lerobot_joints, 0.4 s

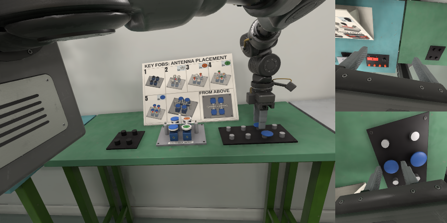R joints 92 41 -124 59 -62 18 12, 595 -496 35, 0 0 -100, -99 -16 0, 47. L joints 134 32 -136 81 -79 39 128, 564 386 345, 0 0 -100, 0 -100 0, 110. Torso joints 780. Base. Camera -61 -374 348, 88 30 -36, 28 -95 -12
{"right_j1.pos": 92.3, "right_j2.pos": 41.3, "right_j3.pos": -123.9, "right_j4.pos": 58.6, "right_j5.pos": -62.2, "right_j6.pos": 17.9, "right_j7.pos": 12.2, "right_grip.pos": 43, "left_j1.pos": 134.4, "left_j2.pos": 32.4, "left_j3.pos": -135.8, "left_j4.pos": 81.1, "left_j5.pos": -78.6, "left_j6.pos": 38.6, "left_j7.pos": 127.5, "left_grip.pos": 100, "t1.pos": 780.2, "forward.pos": 0.0, "left.pos": 0.0, "turn_left.pos": 0.0}

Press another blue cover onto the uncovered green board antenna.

{"right_j1.pos": 92.3, "right_j2.pos": 41.3, "right_j3.pos": -123.9, "right_j4.pos": 58.5, "right_j5.pos": -62.2, "right_j6.pos": 17.9, "right_j7.pos": 12.2, "right_grip.pos": 22, "left_j1.pos": 134.4, "left_j2.pos": 32.4, "left_j3.pos": -135.8, "left_j4.pos": 81.1, "left_j5.pos": -78.6, "left_j6.pos": 38.6, "left_j7.pos": 127.5, "left_grip.pos": 100, "t1.pos": 780.2, "forward.pos": 0.1, "left.pos": 0.0, "turn_left.pos": 0.0}
